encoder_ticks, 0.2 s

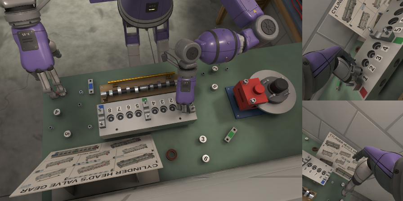R joints 24 115 21 115 104 -68 34, 427 -326 400, 0 0 -100, 100 0 0, 96, tips 15 -12 123, 23 106 124, 6 106 125, -9 40 66. L joints 90 33 -80 121 35 -91 59, 472 47 129, 8 21 -97, -95 32 0, 22, tips 15 -28 124, 24 -66 125, 6 -64 125, -10 -43 56. Torso joints 470. Base. Camera 720 -148 868, -35 9 -93, 18 98 3
2323,3360,2291,3356,3227,1273,2439,96,15,-12,123,23,106,124,6,106,125,-9,40,66,3077,2420,1134,3423,2449,1007,2721,22,15,-28,124,24,-66,125,6,-64,125,-10,-43,56,470,0,0,2048

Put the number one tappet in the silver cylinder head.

2323,3360,2291,3356,3227,1273,2439,96,15,-12,123,23,106,124,5,106,125,-9,40,66,3069,2421,1130,3416,2439,1016,2720,7,18,-47,118,21,-54,121,6,-58,123,-10,-43,56,470,0,0,2048
